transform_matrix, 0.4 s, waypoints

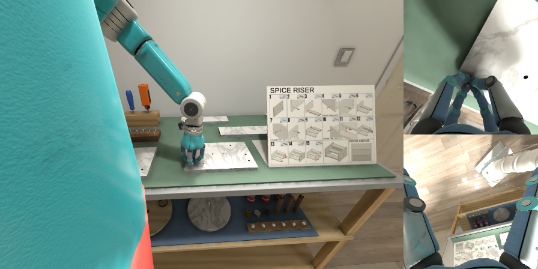R 377 -185 373, 0 0 -100, 0 100 0, 126, tips 0 -105 99, 104 0 100, 0 104 100, -104 0 100. L 315 466 37, -4 3 -100, 69 73 -1, 0, tips 0 5 120, 11 0 123, 0 -7 122, -3 0 120. Base. Head 59 30. Camera 121 76 400, 45 74 -50, 86 -51 0
right matrix: -1.000 -0.001 0.000 0.377 -0.001 1.000 0.002 -0.185 0.000 0.002 -1.000 0.373; gripper: 0.126; thumb: 0.000 -0.105 0.099; index: 0.104 0.000 0.100; middle: 0.000 0.104 0.100; ring: -0.104 0.000 0.100
left matrix: -0.727 0.685 -0.042 0.315 0.685 0.728 0.028 0.466 0.050 -0.009 -0.999 0.037; gripper: 0.000; thumb: 0.000 0.005 0.120; index: 0.011 0.000 0.123; middle: 0.000 -0.007 0.122; ring: -0.003 0.000 0.120
base: 0.000 0.000 0.000
head: 1.031 0.523

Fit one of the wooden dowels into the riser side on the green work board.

right matrix: -1.000 -0.001 -0.001 0.378 -0.001 1.000 0.001 -0.184 0.001 0.001 -1.000 0.373; thumb: 0.000 -0.105 0.100; index: 0.105 0.000 0.099; middle: 0.000 0.105 0.099; ring: -0.105 0.000 0.099
left matrix: -0.727 0.685 -0.046 0.312 0.684 0.729 0.025 0.468 0.050 -0.013 -0.999 0.038; index: 0.012 0.000 0.123; middle: 0.000 -0.008 0.122; ring: -0.003 0.000 0.121
base: 0.000 0.000 -0.001
head: 1.030 0.523
